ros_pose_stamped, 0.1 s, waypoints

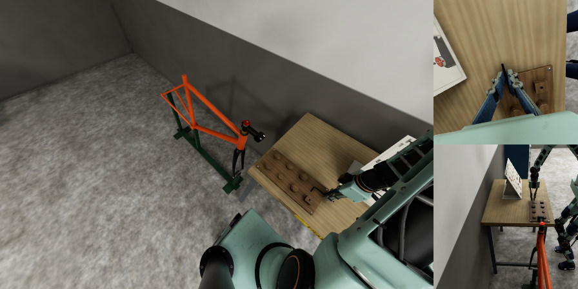R 433 -49 20, 0 0 -100, -100 1 0, 13. Base. Camera -33 185 684, 36 39 -85, 73 -68 0
pose: {position: {x: 0.4329, y: -0.0494, z: 0.0203}, orientation: {x: -0.703, y: 0.711, z: -0.001, w: 0.001}}
gripper: {position: 0.0133}
base: {forward: 0.0000, left: 0.0000, turn_left: 0.000}

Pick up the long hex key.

pose: {position: {x: 0.4332, y: -0.0607, z: 0.0203}, orientation: {x: -0.703, y: 0.711, z: -0.001, w: 0.000}}
base: {forward: -0.0002, left: 0.0000, turn_left: 0.000}
